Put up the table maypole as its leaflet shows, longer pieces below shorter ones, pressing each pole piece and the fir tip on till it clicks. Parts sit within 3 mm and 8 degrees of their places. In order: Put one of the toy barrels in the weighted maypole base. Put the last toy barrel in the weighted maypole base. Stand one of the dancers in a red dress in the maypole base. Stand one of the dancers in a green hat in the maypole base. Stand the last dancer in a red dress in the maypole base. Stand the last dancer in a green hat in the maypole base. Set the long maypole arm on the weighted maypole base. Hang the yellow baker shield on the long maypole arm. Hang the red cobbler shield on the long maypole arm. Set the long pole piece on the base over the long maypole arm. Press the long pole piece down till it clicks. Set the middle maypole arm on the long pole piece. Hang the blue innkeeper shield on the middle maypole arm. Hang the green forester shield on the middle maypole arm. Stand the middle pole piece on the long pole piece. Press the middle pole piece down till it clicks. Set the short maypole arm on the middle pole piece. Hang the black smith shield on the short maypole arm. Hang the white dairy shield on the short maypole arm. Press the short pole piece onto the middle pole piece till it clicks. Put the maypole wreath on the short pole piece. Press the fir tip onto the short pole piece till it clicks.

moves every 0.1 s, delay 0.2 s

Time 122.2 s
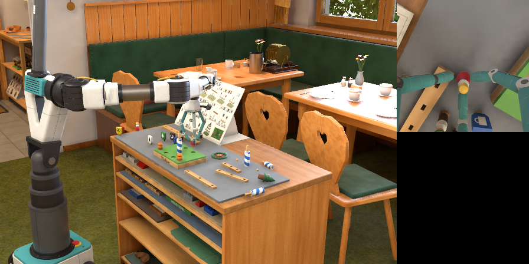C519 R491708830500600501420501440026t500478698i515509698m483510698e475624742

Rt500501501
hold
Rt500504500i496498500m503498500
Rt500506499i496498500m503498500
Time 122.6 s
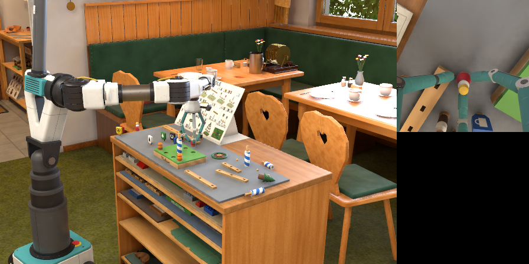C519 R491708830500600501420501440030t500478700i519511699m482510699e475624742

Ri496498500m503498500
Rt500505500i496498500m503498500
Ri496498500m503498500
Rt500504500i496498500m503498500
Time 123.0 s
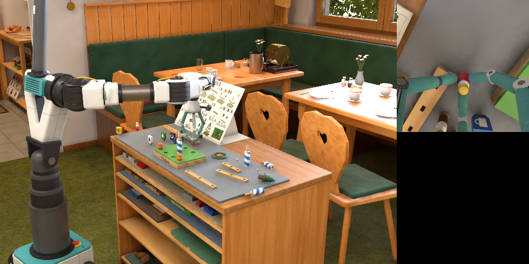C519 R491708830500600501420501440019t500484699i514508699m486508699e475624742

Rt500504500i496498500m503498500
Rt500504500i501500500m503498500
Rt500501500i497498499m502499500
R499499500t500505497i491495496m507496497
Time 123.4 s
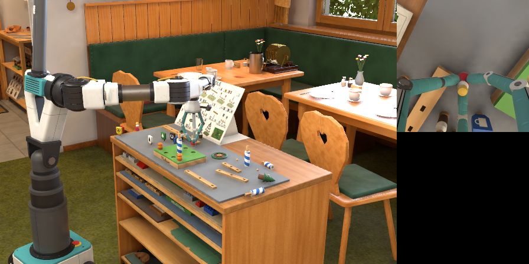C519 R491708830500600501420501440013t500488700i512507700m488507699e475624742

Rt500506497i488493495m509495496
Ri490494496
Rm508497497
hold
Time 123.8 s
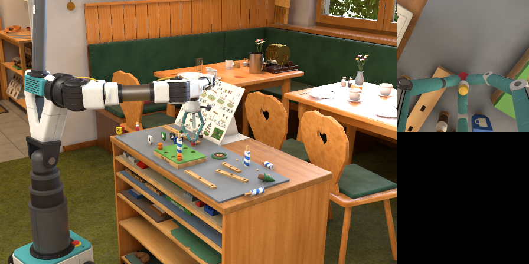C519 R491708830500600501420501440010t500489698i510506698m490505698e475624742

hold
R499489499500501500500
R499478494
R499469478
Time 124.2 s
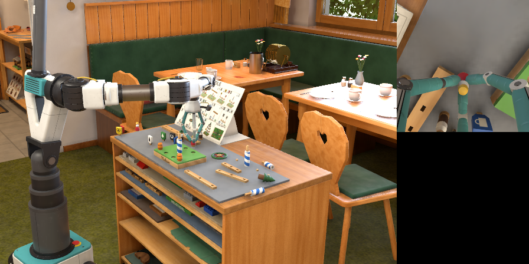C519 R491707830500600500420500440010t500489698i510506699m490506698e475624742

R499466457
R499469438
R499475427
R498484424499500501500
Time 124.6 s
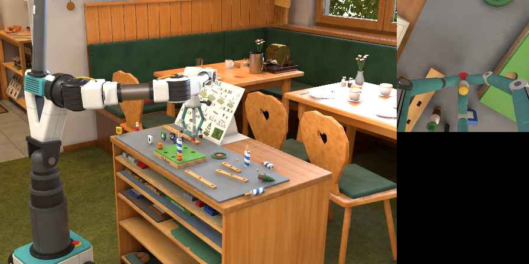C519 R492698819501600501419501441010t500489698i510506699m490506698e476620730

R498494428t500507498i489494497m509495497
R498505445t500506498i491495497m508496497
R498513465m507496497
R498513483t500505499
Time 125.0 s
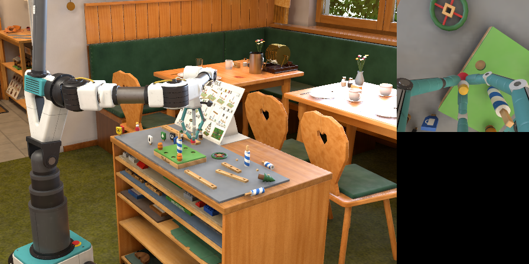C519 R492695796500600501419501441009t500489698i510506699m490506698e474620708

hold
hold
hold
hold
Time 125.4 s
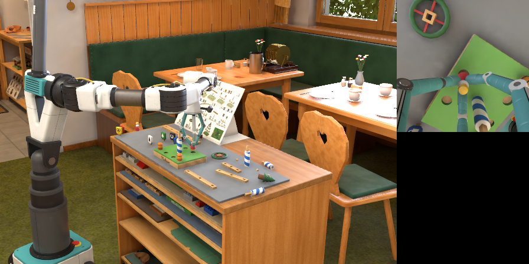C519 R492698791500600500419500441010t500489699i510506699m490505698e473622704

hold
R499500500499500499500
R498502500498500497500e501497504
R498503500497500496500
R498503501
R499503500
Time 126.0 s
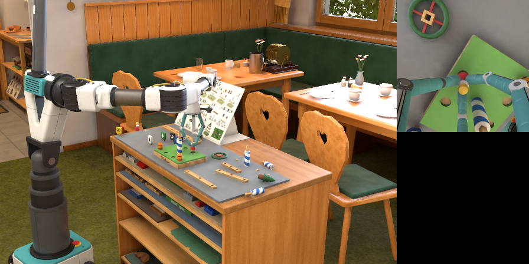C519 R492699791502600498419500441010t500489699i510506699m490505698e473621705

R499504500
R499505500
R498505500
R498504500
